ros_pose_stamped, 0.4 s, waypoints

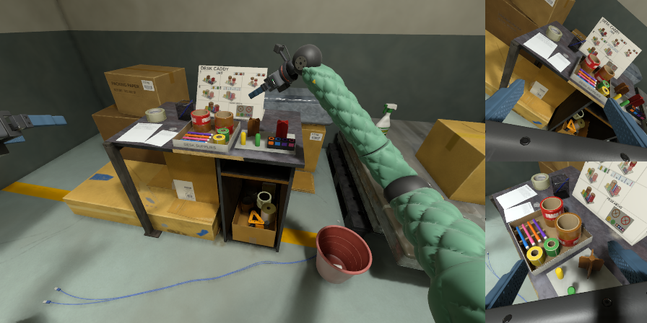R 915 -196 267, 63 53 -57, 70 -70 13, 110. L 603 386 288, 90 -21 -38, -8 -94 33, 110. Base. Camera 147 -12 486, 80 -12 -59, -14 -99 0
right_pose: {position: {x: 0.9148, y: -0.1959, z: 0.2674}, orientation: {x: -0.807, y: -0.366, z: -0.446, w: 0.125}}
right_gripper: {position: 0.1100}
left_pose: {position: {x: 0.6033, y: 0.3858, z: 0.2879}, orientation: {x: 0.828, y: 0.055, z: 0.534, w: 0.161}}
left_gripper: {position: 0.1100}
base: {forward: 0.0000, left: 0.0000, turn_left: 0.000}

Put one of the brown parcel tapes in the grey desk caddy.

right_pose: {position: {x: 1.0384, y: -0.0948, z: 0.2138}, orientation: {x: -0.907, y: -0.196, z: -0.367, w: 0.064}}
left_pose: {position: {x: 0.6034, y: 0.3864, z: 0.2875}, orientation: {x: 0.828, y: 0.054, z: 0.534, w: 0.161}}
base: {forward: 0.0000, left: 0.0000, turn_left: -0.001}
